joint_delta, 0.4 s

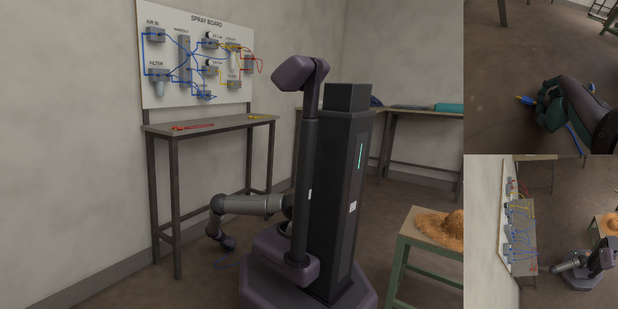R joints -20 101 -38 55 -1 44 153, 603 -142 4, 32 -22 -92, -55 -84 0, 0, tips 18 34 107, 22 48 108, 6 45 63, -10 43 56, -22 41 51. Torso joints 107. Base. Camera -502 873 996, 71 -66 -25, -68 -74 2

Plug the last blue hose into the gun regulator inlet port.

R503512499485501503504500t500503498i498495496m500500500r500500500l500499501 B500500500
